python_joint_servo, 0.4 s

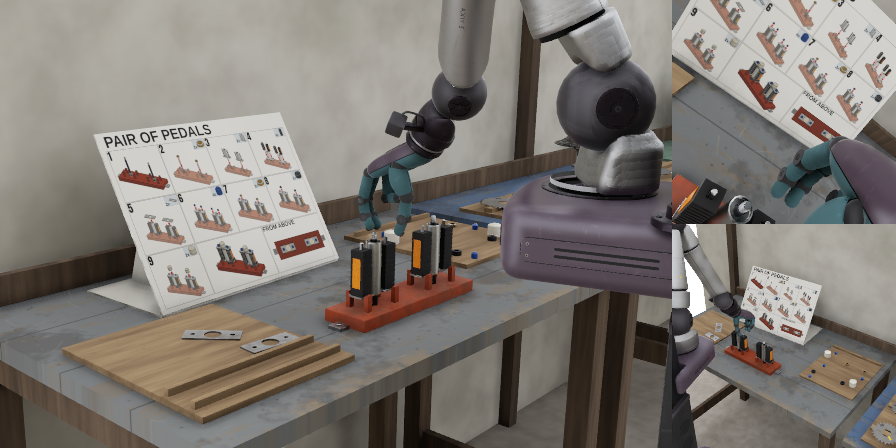R joints -22 27 -46 143 143 26 -134, 382 -106 941, 1 0 -100, 94 -34 1, 36, tips 15 21 124, 24 72 125, 6 73 125, -10 40 65, -21 39 58. Torso joints 735. Base. Camera -82 1117 1261, 40 -89 -24, -91 -41 1
arm.servo_j([-0.385, 0.472, -0.808, 2.494, 2.492, 0.461, -2.347])
arm.gripper.move(0.036)
arm.move_thumb(0.015, 0.021, 0.124)
arm.move_index(0.024, 0.072, 0.125)
arm.move_middle(0.006, 0.073, 0.125)
arm.move_ring(-0.010, 0.040, 0.065)
arm.move_little(-0.021, 0.039, 0.058)
torso.move(0.735)
base.move(0.000, 0.000, 0.000)

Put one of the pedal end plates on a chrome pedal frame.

arm.gripper.move(0.045)
arm.move_thumb(0.015, 0.008, 0.126)
arm.move_index(0.021, 0.088, 0.127)
arm.move_middle(0.005, 0.057, 0.112)
arm.move_ring(-0.010, 0.040, 0.066)
arm.move_little(-0.021, 0.039, 0.059)
